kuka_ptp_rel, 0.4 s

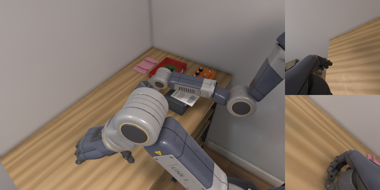R joints -13 27 24 66 -23 -55 20, 602 -258 16, 0 0 -100, 91 -42 0, 18, tips 15 30 124, 24 63 125, 6 62 125, -10 41 64, -21 40 58. L joints -4 42 -3 99 -2 -104 6, 553 155 276, 0 0 -100, -100 0 0, 96, tips 15 12 123, 21 -106 124, 4 -106 125, -13 -107 122, -28 -104 102. Torso joints 697. Base. Camera 377 324 697, 25 -66 -71, -96 -27 -9

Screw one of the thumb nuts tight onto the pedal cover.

R: PTP_REL {A1 -0.03, A2 0.33, A3 -0.21, A4 3.75, A5 1.10, A6 -3.88, A7 -2.10}
R: GRIP(1.9)
R: SET_thumb({thumb_x 0.1, thumb_y 1.6, thumb_z -0.5})
R: SET_index({index_x -0.4, index_y -1.4, index_z -0.4})
R: SET_middle({middle_x 0.0, middle_y -1.5, middle_z 0.0})
R: SET_ring({ring_x 0.0, ring_y -0.1, ring_z -2.5})
R: SET_little({little_x 0.7, little_y 1.1, little_z -1.4})
